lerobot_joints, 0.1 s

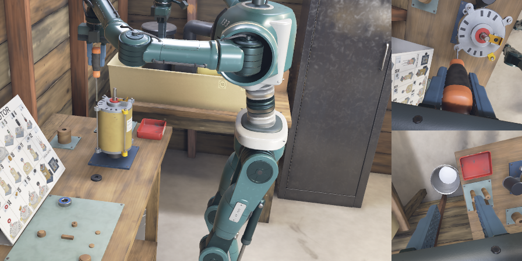R joints 119 69 -105 118 104 -97 48, 375 -305 384, -1 -1 -100, -1 100 -1, 50. L joints 90 14 -75 72 85 -104 150, 532 52 376, 1 0 -100, -100 -5 -1, 29. Torso joints 485. Base. Camera 67 1611 921, 7 -90 -43, -99 -11 7
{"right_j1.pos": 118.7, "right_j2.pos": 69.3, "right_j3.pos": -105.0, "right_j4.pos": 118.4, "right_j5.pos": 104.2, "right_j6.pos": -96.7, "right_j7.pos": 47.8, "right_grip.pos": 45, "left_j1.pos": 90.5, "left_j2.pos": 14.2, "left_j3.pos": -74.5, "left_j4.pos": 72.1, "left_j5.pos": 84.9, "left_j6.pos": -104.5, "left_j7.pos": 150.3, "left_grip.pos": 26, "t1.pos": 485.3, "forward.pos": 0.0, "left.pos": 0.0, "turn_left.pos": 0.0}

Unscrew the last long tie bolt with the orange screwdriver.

{"right_j1.pos": 118.7, "right_j2.pos": 69.3, "right_j3.pos": -105.1, "right_j4.pos": 118.4, "right_j5.pos": 104.2, "right_j6.pos": -96.6, "right_j7.pos": 47.8, "right_grip.pos": 45, "left_j1.pos": 90.5, "left_j2.pos": 14.1, "left_j3.pos": -74.3, "left_j4.pos": 71.6, "left_j5.pos": 85.0, "left_j6.pos": -104.8, "left_j7.pos": 123.0, "left_grip.pos": 1, "t1.pos": 485.4, "forward.pos": 0.0, "left.pos": 0.1, "turn_left.pos": 0.0}
